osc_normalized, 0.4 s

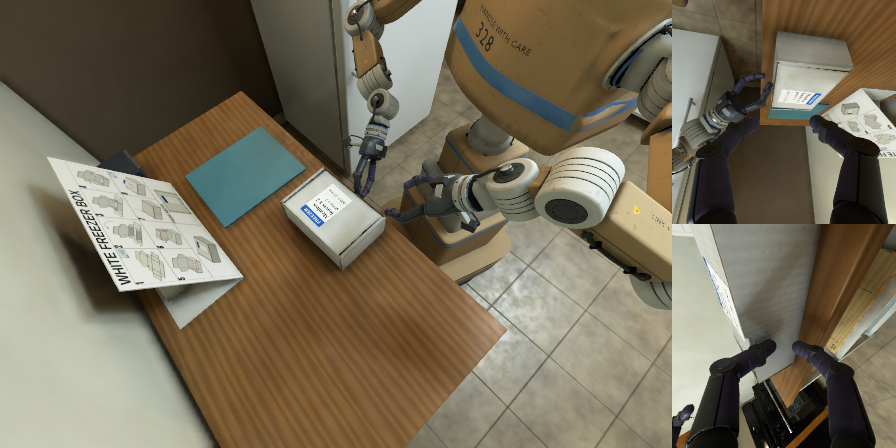R 454 27 870, 58 61 -53, -54 -20 -82, 18, tips 0 -17 146, 0 17 147. L 432 171 1031, 36 -61 -71, 86 51 0, 59, tips 0 38 146, 0 -38 147. Base. Camera 647 437 1574, -12 -44 -89, -91 40 -8

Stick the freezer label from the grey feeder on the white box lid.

[0.002, -0.014, 0.019, 0.000, 0.000, 0.000, 0.68, 0.000, -0.007, 0.001, 0.000, 0.000, 0.000, -0.011, 0.021, 0.013, 0.000, 0.000, 0.000, 0.05, 0.000, 0.000, 0.000, 0.000, 0.000, 0.000, 0.000, 0.000, 0.000]
